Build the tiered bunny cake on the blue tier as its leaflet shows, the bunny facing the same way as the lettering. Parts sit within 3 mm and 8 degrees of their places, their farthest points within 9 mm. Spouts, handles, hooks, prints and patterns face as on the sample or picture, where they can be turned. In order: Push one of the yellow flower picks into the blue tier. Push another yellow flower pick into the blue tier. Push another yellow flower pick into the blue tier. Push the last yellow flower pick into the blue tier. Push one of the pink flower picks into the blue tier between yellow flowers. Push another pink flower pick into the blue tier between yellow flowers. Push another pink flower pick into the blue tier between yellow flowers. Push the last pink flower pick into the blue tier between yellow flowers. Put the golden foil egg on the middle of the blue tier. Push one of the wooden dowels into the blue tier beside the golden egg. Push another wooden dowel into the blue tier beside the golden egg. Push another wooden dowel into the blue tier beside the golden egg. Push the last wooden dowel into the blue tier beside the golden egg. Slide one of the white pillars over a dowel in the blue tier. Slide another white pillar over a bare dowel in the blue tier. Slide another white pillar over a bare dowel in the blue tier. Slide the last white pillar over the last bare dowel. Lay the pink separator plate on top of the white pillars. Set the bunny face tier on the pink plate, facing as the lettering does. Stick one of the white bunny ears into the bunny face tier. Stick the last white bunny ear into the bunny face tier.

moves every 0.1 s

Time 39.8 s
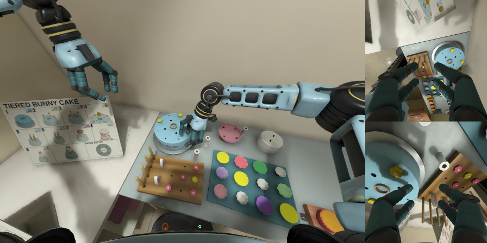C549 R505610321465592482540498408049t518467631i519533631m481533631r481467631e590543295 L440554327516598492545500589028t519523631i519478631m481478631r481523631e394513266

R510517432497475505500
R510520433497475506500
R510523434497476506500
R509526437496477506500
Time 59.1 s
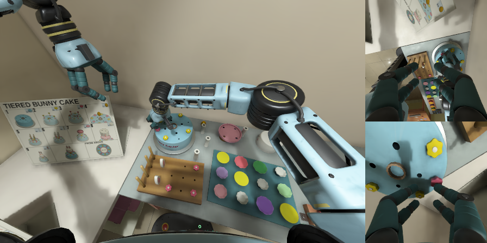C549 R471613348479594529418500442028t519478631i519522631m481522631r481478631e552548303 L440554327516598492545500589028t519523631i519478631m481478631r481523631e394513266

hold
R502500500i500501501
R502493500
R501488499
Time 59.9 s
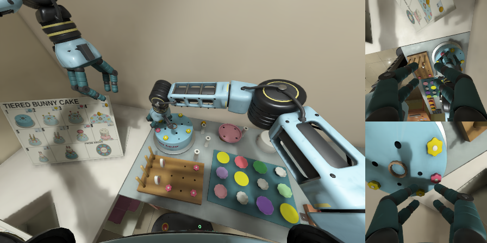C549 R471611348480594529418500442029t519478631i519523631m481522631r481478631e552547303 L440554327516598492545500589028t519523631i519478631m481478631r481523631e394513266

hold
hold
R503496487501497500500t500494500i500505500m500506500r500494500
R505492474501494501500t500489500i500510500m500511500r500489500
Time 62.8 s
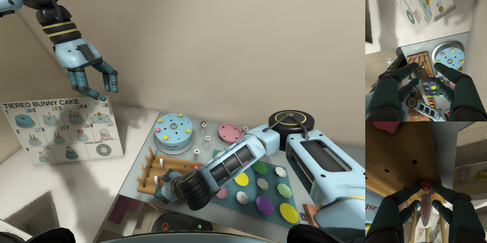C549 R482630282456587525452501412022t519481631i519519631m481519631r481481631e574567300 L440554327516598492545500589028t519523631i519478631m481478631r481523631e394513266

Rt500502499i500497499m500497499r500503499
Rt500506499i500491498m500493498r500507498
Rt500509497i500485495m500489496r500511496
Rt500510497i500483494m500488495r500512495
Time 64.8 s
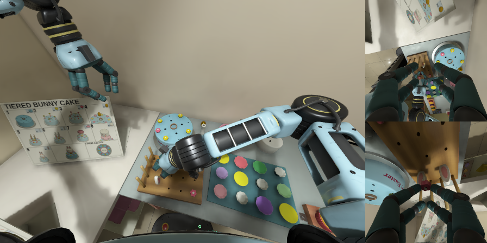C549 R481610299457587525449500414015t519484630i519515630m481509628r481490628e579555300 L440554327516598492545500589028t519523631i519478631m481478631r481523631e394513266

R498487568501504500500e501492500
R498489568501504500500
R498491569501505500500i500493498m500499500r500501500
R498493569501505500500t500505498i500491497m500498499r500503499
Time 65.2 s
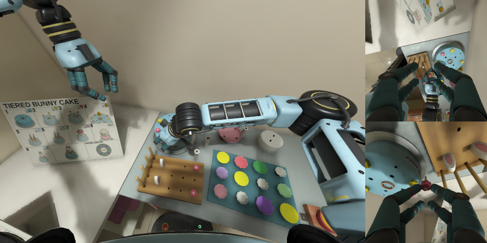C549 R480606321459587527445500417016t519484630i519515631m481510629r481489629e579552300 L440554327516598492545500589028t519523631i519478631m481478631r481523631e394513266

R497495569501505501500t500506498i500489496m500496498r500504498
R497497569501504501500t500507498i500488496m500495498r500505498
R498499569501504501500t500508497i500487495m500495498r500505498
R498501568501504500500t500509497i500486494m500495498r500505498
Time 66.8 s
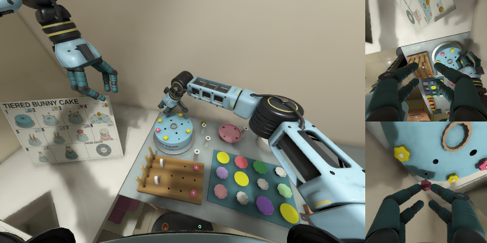C549 R478609370462587532436500423016t519484630i519516631m481512630r481488630e559557303 L440554327516598492545500589028t519523631i519478631m481478631r481523631e394513266

R501503498501507501500t500504499
R501505498i500493498
R501508498
R501509499
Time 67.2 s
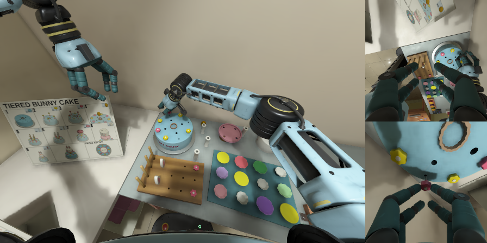C549 R478611370463586535432500427016t519484630i519515631m481511629r481490629e559558303 L440554327516598492545500589028t519523631i519478631m481478631r481523631e394513266

R501508499
hold
R501503498t500505499i500492498m500498500r500502500
Rt500506498i500491497m500497499r500503499
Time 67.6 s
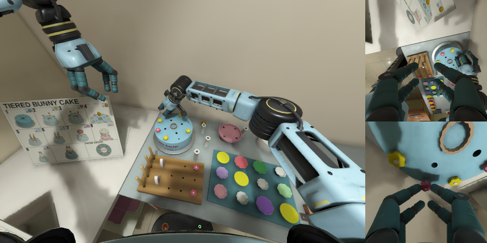C549 R478612370463586535432500427015t518484630i519515631m481510629r481490629e559559303 L440554327516598492545500589028t519523631i519478631m481478631r481523631e394513266

Rt500507498i500489496m500496499r500504499
Rt500508498m500496499r500504499
Rt500506498i500491497m500498499r500502499
R501501499500501500500t500501499i500497499m500501500r500499500
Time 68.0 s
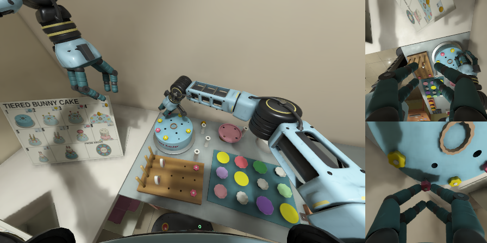C549 R478613370463586535432500427014t518484630i519515631m481507628r481493628e559559303 L440554327516598492545500589028t519523631i519478631m481478631r481523631e394513266

Rt500498500i500501500m500503500r500497500
Rt500496500i500504500m500505500r500495500
R501499499t500495500i500505500m500506501r500494501
R501492498t500494500i500507500m500510502r500490502
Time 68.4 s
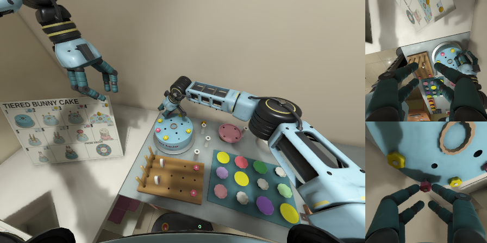C549 R478613370463586535431500428023t518480630i519519631m481512628r481488628e559559303 L440554327516598492545500589028t519523631i519478631m481478631r481523631e394513266

R502485499500499500500t500497500i500505500m500509502r500491502
R504483502t500499501m500508502r500492502
R507486505
R511491509m500503501r500497501
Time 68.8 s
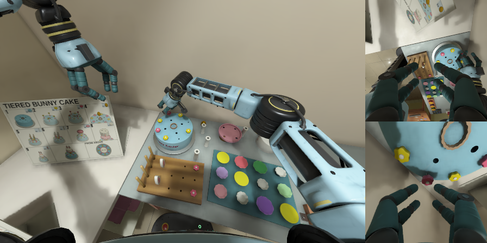C549 R479609371463586535432500427029t518477631i519523631m481521630r481479630e559557303 L440554327516598492545500589028t519523631i519478631m481478631r481523631e394513266

R513496511
R511503509
R507508505
R503512501m500501500r500499500
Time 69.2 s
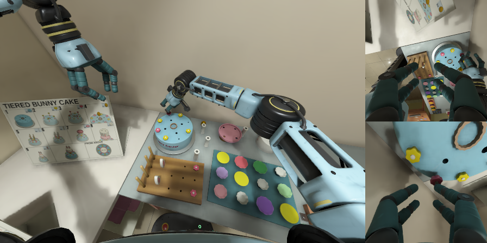C549 R482610374463586535432500427029t518477631i519523631m481522631r481478631e559557303 L440554327516598492545500589028t519523631i519478631m481478631r481523631e394513266

R501514500
R501515499
R501516499i500500501
R501512499
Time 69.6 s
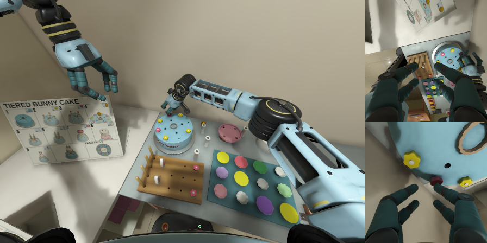C549 R482614374463586535432500427028t518477631i519522630m481522631r481478631e559559303 L440554327516598492545500589028t519523631i519478631m481478631r481523631e394513266

R501507499
R501499499i500502501
R501493499i500502502
R501488499
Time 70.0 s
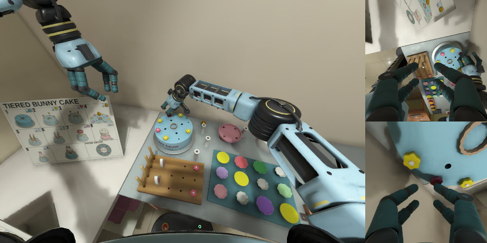C549 R482613374463586535432500427029t518477631i519523632m481523631r481478631e559560303 L440554327516598492545500589028t519523631i519478631m481478631r481523631e394513266

R501486499i500501501
R501489498i500500499
R501493498
hold
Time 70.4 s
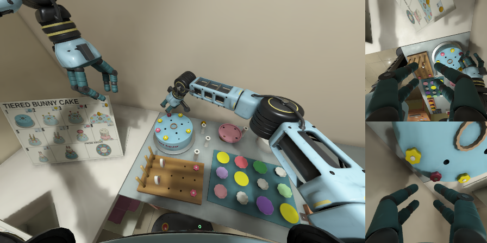C549 R482610374463586535432500427029t518477631i519523631m481523631r481478631e559558303 L440554327516598492545500589028t519523631i519478631m481478631r481523631e394513266

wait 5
R502499499
hold
hold
R504499486500495498500t500489500i500510500m500511500r500489500e509495500
R507500473500490496500
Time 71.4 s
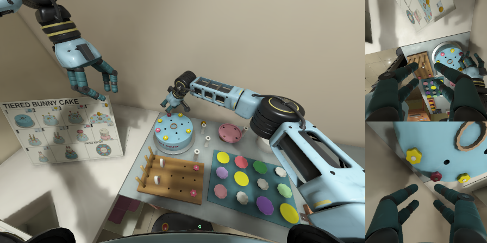C549 R482610373463586535432501426033t518475631i519525631m481524631r481476631e560557303 L440554327516598492545500589028t519523631i519478631m481478631r481523631e394513266

R511500459500484493500m500509500r500491500
R514500450499480492500t500497500
R515501444499478491500
R515502442498476492500
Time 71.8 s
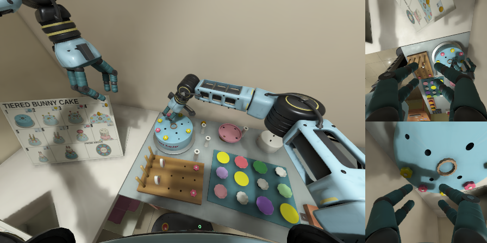C549 R486610359464589528448505415049t518467631i519532631m481533631r481467631e570555302 L440553327516598492545500589028t519523631i519478631m481478631r481523631e394513266

R515502441498476492500
R515502441498475493500
R515503441498475493500
R515503441498475494500
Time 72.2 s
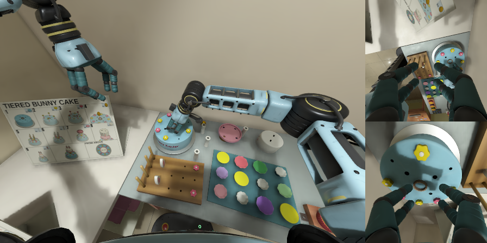C549 R490611341465592518472508404050t518467631i519533631m481533631r481467631e579554300 L440553327516598492545500589028t519523631i519478631m481478631r481523631e394513266

R515504441498475494500
R515504441497475495500
R515505441497474495500
R515506441497474496500e516499493
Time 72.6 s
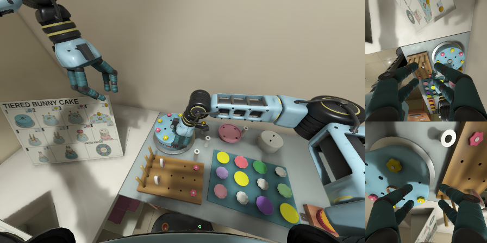C549 R494612323467594507499507400050t518467631i519533631m481533631r481467631e586554298 L440553327516598492545500589028t519523631i519478631m481478631r481523631e394513266

R515506441497474497500
R515507441497474498500
R515507441497474498500
R515509441497475499500
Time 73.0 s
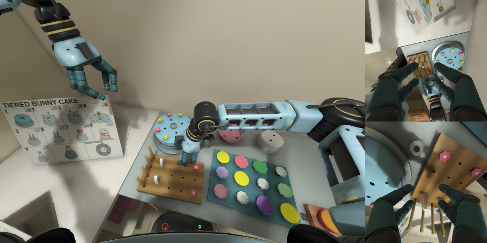C549 R499614304470595496527504404050t518467631i519533631m481533631r481467631e591554295 L440553327516598492545500589028t519523631i519478631m481478631r481523631e394513266

R515510441497475499500
R514512441497475500500
R514515442496474501500
R514519444496475501500e507511495
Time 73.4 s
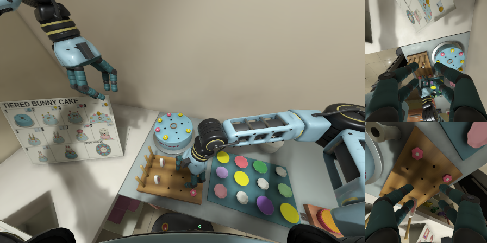C549 R503617288472595487549502413050t518467631i519533631m481533631r481467631e594556293 L440553327516598492545500589028t519523631i519478631m481478631r481523631e394513266

R512522454497480501500e504512496
R509523466498486501500e500512497
R505518480499492501500e500510498
Re500505499
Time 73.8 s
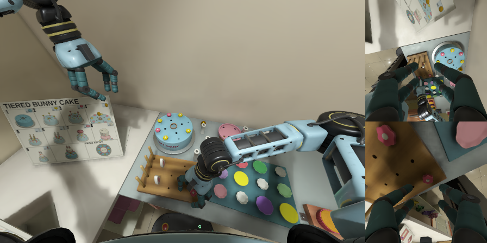C549 R506626273475594478567501426050t518467631i519533631m481533631r481467631e595561292 L440554327516598492545500589028t519523631i519478631m481478631r481523631e394513266

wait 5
R500500500
hold
hold
hold
R501507499499499500500t500506500i500494500m500494500r500506500
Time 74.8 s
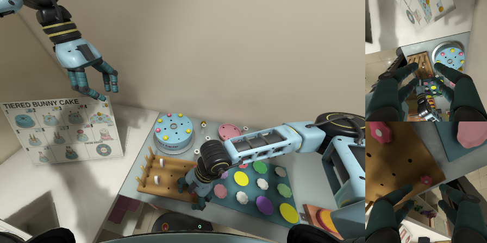C549 R507627273475594478568501427050t518467631i519533631m481533631r481467631e595561292 L440554327516598492545500589028t519523631i519478631m481478631r481523631e394513266

R501513499499497500500t500512500i500488500m500488500r500512500
R501516499t500512500i500488500m500488500r500512500
R501513499t500512500i500488500m500488500r500512500
R501508499t500506500i500495500m500495500r500505500
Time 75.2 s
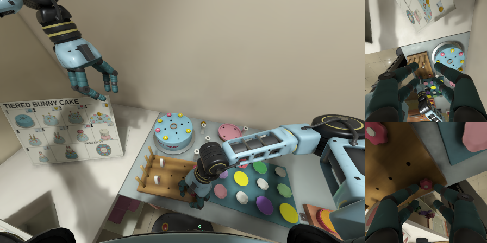C549 R507631273475594476570500429025t518480631i519521631m481521631r481479631e595563292 L440554327516598492545500589028t519523631i519478631m481478631r481523631e394513266

Rt500505500i500495500m500495500r500505500
Rt500503499i500496499m500497499r500503499
Rt500507497i500490497m500491497r500509497
Rt500511496i500484494m500487495r500513495
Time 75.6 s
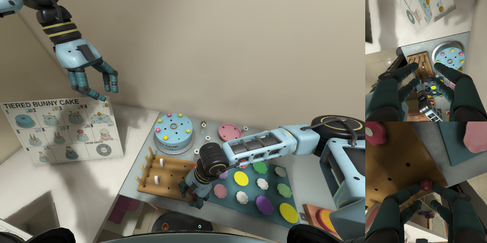C549 R507631273476594476570500429020t518483631i519519631m481516630r481484630e595564292 L440554327516598492545500589028t519523631i519478631m481478631r481523631e394513267

Rt500511496i500484494m500487495r500513495
R500501500i500483494r500509496
Rt501510496r500505498
R500500500t501509497
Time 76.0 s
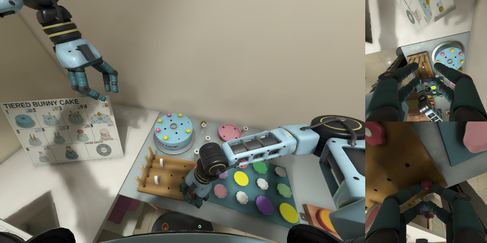C549 R507631273476594476570500429015t518485630i519517630m481507627r481494627e595564292 L440554327516598492545500589028t519523631i519478631m481478631r481523631e394513267

R500499499i500485495r500503499
R500496499
R500492499t500506498i500489496m500499500r500501500
R501486499t500503499i500494498m500504502r500496502
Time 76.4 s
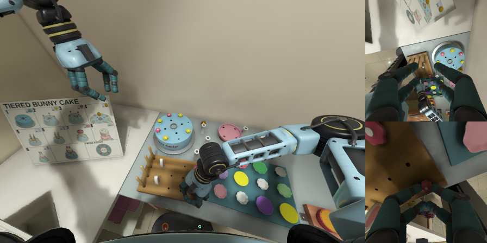C549 R507631273476594476570500429014t519486630i519516630m481507627r481493627e595563292 L440554327516598492545500589028t519523631i519478631m481478631r481523631e394513266

R501480500t499502500i500496499m500506502r500494502
R501475503500501500500
R500473510500503500500i500496499m500504501
R499471525500506499500t500503499
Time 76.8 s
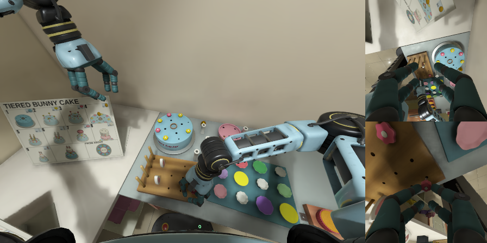C549 R507624274475594476569500428016t518484631i519517631m481512629r481488629e596560292 L440554327516598492545500589028t519523631i519478631m481478631r481523631e394513266

R498471541501510499500m500501500
R497472555501513499500
R497475562501515499500e497485503
R497477567501516500500t500504499i500493498m500498500r500502500e495485504
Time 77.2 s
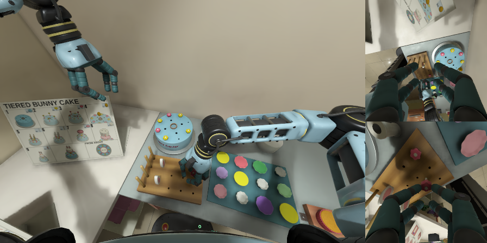C549 R506615289474594480560500420017t518484631i519517631m481513629r481488629e596555292 L440554327516598492545500589028t519523631i519478631m481478631r481523631e394513266

R498479568501516500500t500506498i500491497m500496499r500504499
R498481569501517500500t500505499i500492498m500498500r500502500
R498483570501517500500t500505498i500491497m500498499r500502499
R497486571501518500500
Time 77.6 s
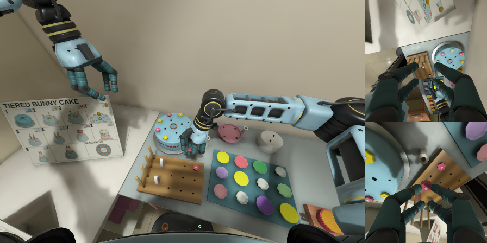C549 R505608311471595485544499410016t518485631i519517631m481510629r481490629e593552294 L440553327516598492545500589028t519523631i519478631m481478631r481523631e394513266

R497488571501518500500m500499500
R497490571501517501500
R498494571501517501500m500499500r500501500
R498499570501517501500i500490497
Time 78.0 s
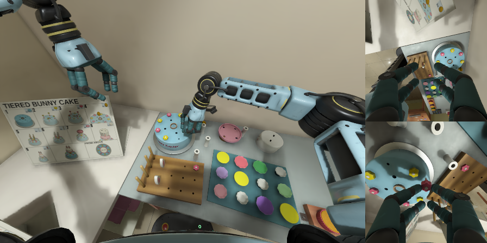C549 R504605334468594490527499404016t518485630i519517631m481509628r481491628e586551298 L440553327516598492545500589028t519523631i519478631m481478631r481523631e394513266

R498505566501517501500
R498513552501514501500
R499518536
R500515519501505500500t500505499i500492497r500499500
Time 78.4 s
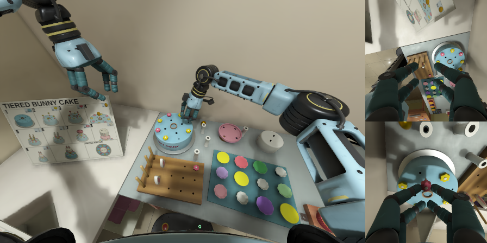C549 R503607353466594495512499401015t518485631i519516631m481509628r481492628e576553301 L440553327516598492545500589028t519523631i519478631m481478631r481523631e394513266

Rm500501500
R501504502i500493497
Rt500503499i500496498m500504501r500496501
Rt500502499
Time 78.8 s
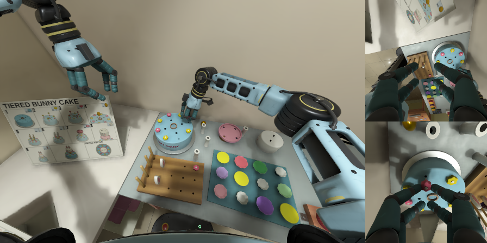C549 R503610355466594496510499400016t518484631i519516631m481510628r481490628e574554301 L440553327516598492545500589028t519523631i519478631m481478631r481523631e394513266

hold
Rm500502501r500498501
R500500499500498500500t500503499m500500501r500500501
R500501499500497501500t500504499i500494498m500499500r500501500
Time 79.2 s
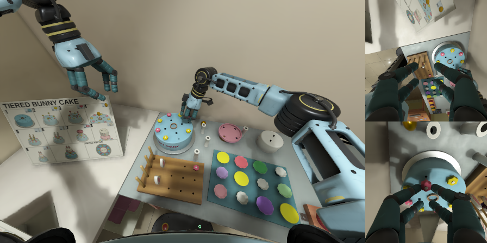C549 R503610355466594496511499401017t518484631i519517630m481513630r481487630e574554301 L440553327516598492545500589028t519523631i519478631m481478631r481523631e394513266

R500505499t500505499i500493498m500498499r500502499
R501507499
R501509499500499500500m500499500r500501500
R501508498t500504499i500494498
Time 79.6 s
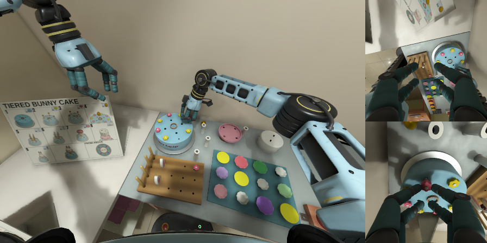C549 R503612356465594495513499401016t518484631i519517631m481511629r481489629e574555301 L440553327516598492545500589028t519523631i519478631m481478631r481523631e394513266

Rt500503499m500501500r500499500
Ri500495498m500502500r500498500
hold
Ri500494498m500500501r500500501
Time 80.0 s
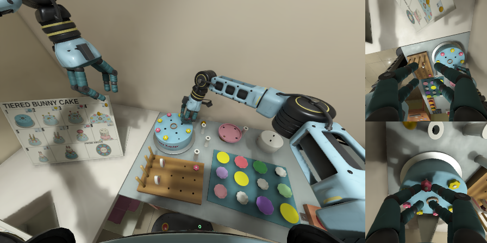C549 R503613355466594495513499401016t518484631i519517630m481513629r481487629e574556302 L440553327516598492545500589028t519523631i519478631m481478631r481523631e394513266

Rt500505499i500492498m500497500r500503500
Ri500493498m500497499r500503499
R501500499500501500500t500501499i500498499m500500499r500500499
Rt500499500i500501500m500503500r500497500
Rt500496500i500504500m500506501r500494501
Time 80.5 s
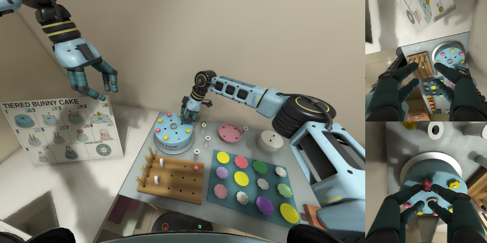C549 R503613355466594495512499401017t518484631i519517630m481512629r481489629e574556302 L440553327516598492545500589028t519523631i519478631m481478631r481523631e394513266

R500499499t500495500i500505500m500507501r500493501
R500493499m500505500r500495500
R500487499t500497500i500502500m500504501r500496501
R500485503501499500500t500498500m500504501r500496501
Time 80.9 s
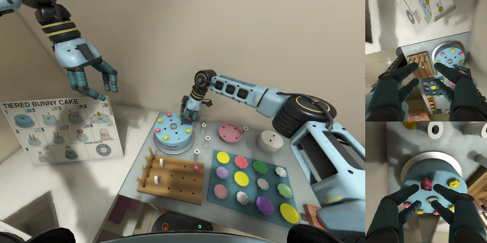C549 R503612355466594495512499401027t518479631i519522630m481518629r481482629e574555301 L440553327516598492545500589028t519523631i519478631m481478631r481523631e394513266

R500487507m500504501r500496501
R499492513i500501501
R499496515500500500500m500502501r500497501
R499503512
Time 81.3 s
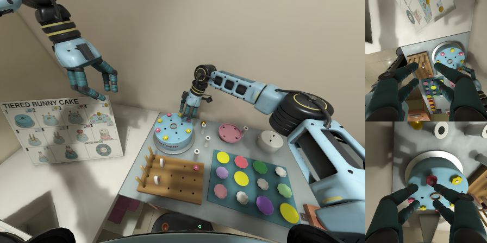C549 R503609359466594495513500401029t518478631i519522631m481521631r481479630e570554302 L440553327516598492545500589028t519523631i519478631m481478631r481523631e394513266

R500508507
R500512502m500501500
R501513500
R501515499
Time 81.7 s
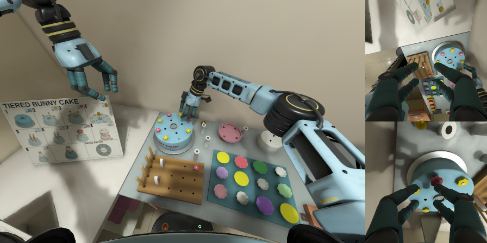C549 R502611361466594495513500401029t518478631i519522631m481522631r481478631e568556303 L440553327516598492545500589028t519523631i519478631m481478631r481523631e394513266

R501515499
R501512499
R501506499
R501499499
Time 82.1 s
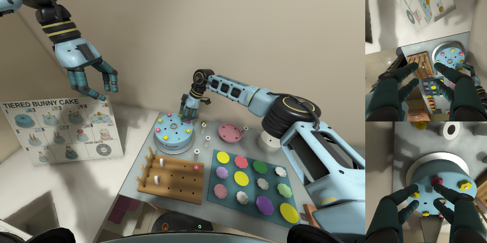C549 R502615361466594495512499401029t518478631i519522631m481523631r481478631e567557303 L440553327516598492545500589028t519523631i519478631m481478631r481523631e394513266

R501493499
R501488499
R501485498
hold
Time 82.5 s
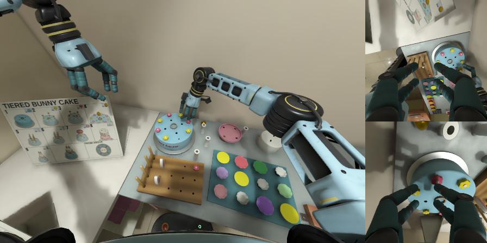C549 R502612361466594495513500401029t518478631i519523631m481523631r481478631e568556302 L440553327516598492545500589028t519523631i519478631m481478631r481523631e394513266

hold
hold
hold
R501499496503494500500t500494500i500506500m500506500r500494500
